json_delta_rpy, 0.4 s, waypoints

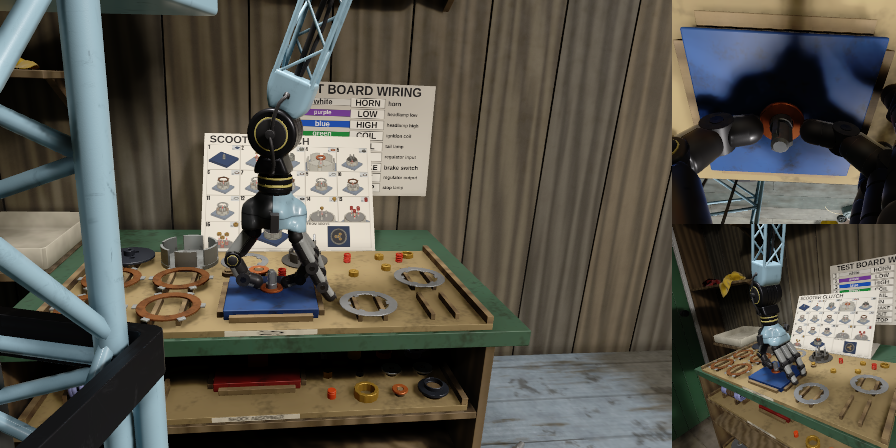R 527 -68 42, 1 2 -100, 28 -96 -2, 30, tips 0 -30 159, 30 95 176, 0 24 160, -30 102 174. Camera -281 -303 405, 95 15 -28, 16 -99 4

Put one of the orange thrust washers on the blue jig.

{"arm": {"position": {"x": 0.4, "y": 0.0, "z": -4.4}, "rotation": {"roll": 0.2, "pitch": -0.4, "yaw": -0.1}, "grip": 0.10, "thumb": {"thumb_x": 0.0, "thumb_y": 4.6, "thumb_z": -2.1}, "index": {"index_x": 0.0, "index_y": -0.4, "index_z": 0.2}, "middle": {"middle_x": 0.0, "middle_y": -6.6, "middle_z": -2.9}, "ring": {"ring_x": 0.0, "ring_y": 6.2, "ring_z": -4.2}}}
